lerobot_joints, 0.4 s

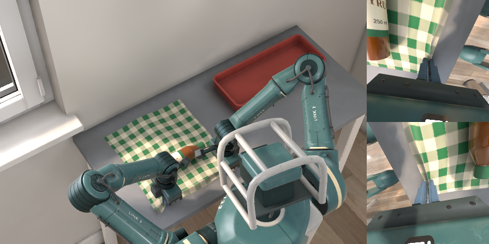R joints 130 26 -130 129 -70 55 -5, 321 -104 13, 0 0 -100, 100 -3 0, 7. L joints 129 27 -129 128 -71 56 -9, 326 109 13, 0 0 -100, -100 3 0, 5. Torso joints 261. Base. Camera -471 592 1686, 49 -33 -80, -56 -83 1
{"right_j1.pos": 129.8, "right_j2.pos": 25.5, "right_j3.pos": -130.0, "right_j4.pos": 128.6, "right_j5.pos": -69.8, "right_j6.pos": 54.5, "right_j7.pos": -4.6, "right_grip.pos": 6, "left_j1.pos": 128.6, "left_j2.pos": 27.4, "left_j3.pos": -129.2, "left_j4.pos": 128.2, "left_j5.pos": -71.0, "left_j6.pos": 56.2, "left_j7.pos": -8.9, "left_grip.pos": 4, "t1.pos": 261.0, "forward.pos": 0.0, "left.pos": 0.0, "turn_left.pos": 0.0}

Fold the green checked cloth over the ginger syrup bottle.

{"right_j1.pos": 129.7, "right_j2.pos": 25.8, "right_j3.pos": -129.9, "right_j4.pos": 127.8, "right_j5.pos": -69.4, "right_j6.pos": 55.1, "right_j7.pos": -5.7, "right_grip.pos": 5, "left_j1.pos": 128.7, "left_j2.pos": 27.3, "left_j3.pos": -129.2, "left_j4.pos": 127.6, "left_j5.pos": -71.0, "left_j6.pos": 56.7, "left_j7.pos": -9.2, "left_grip.pos": 5, "t1.pos": 260.3, "forward.pos": -0.1, "left.pos": 0.0, "turn_left.pos": 0.0}
